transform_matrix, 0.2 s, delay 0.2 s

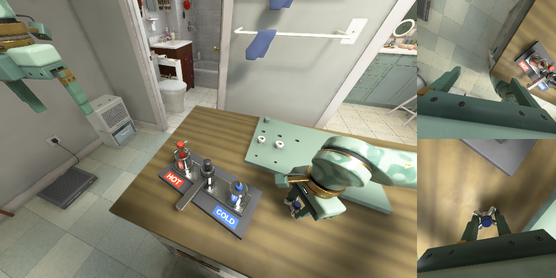R 355 -224 32, -1 0 -100, 97 25 -1, 34. L 436 368 273, 0 0 -100, 0 -100 0, 110. Base. Camera 181 7 441, 73 6 -69, 8 -100 0
right matrix: -0.246 0.969 -0.006 0.355 0.969 0.246 -0.002 -0.224 0.000 -0.006 -1.000 0.032; gripper: 0.034
left matrix: 1.000 0.001 -0.001 0.436 0.001 -1.000 0.000 0.368 -0.001 0.000 -1.000 0.273; gripper: 0.110
base: 0.000 0.000 0.000

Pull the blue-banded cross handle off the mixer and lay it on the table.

right matrix: -0.245 0.970 -0.005 0.355 0.970 0.245 -0.003 -0.225 -0.002 -0.005 -1.000 0.027; gripper: 0.024
left matrix: 1.000 0.000 0.000 0.436 0.000 -1.000 0.000 0.369 0.000 0.000 -1.000 0.273
